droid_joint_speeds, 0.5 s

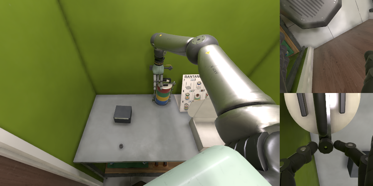R joints 99 29 -128 44 -72 29 -50, 673 -413 1052, 0 0 -100, -92 39 0, 26, tips 0 -24 144, 23 84 143, 0 20 146, -23 92 138. L joints -42 5 -9 127 0 -97 -45, 163 196 815, -22 0 -98, -56 82 12, 126, tips 0 76 145, 23 -74 147, 0 -74 147, -23 -74 147. Torso joints 870. Base. Head -24 46. Camera 127 -34 1598, 63 -28 -72, -41 -91 0

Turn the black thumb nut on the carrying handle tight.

[0.04, -0.02, -0.13, 0.03, 0.08, 0.10, -0.84, 0.83, 0.000, 0.003, -0.001, 0.000, 0.029, -0.022, 0.000, -0.005, 0.000, 0.000, 0.021, -0.017, 0.00, 0.00, 0.00, 0.00, 0.00, 0.00, 0.00, 0.00, 0.000, 0.000, 0.000, 0.000, 0.000, 0.000, 0.000, 0.000, 0.000, 0.000, 0.000, 0.000, -0.001, 0.000, 0.000, 0.000, 0.00, 0.00]
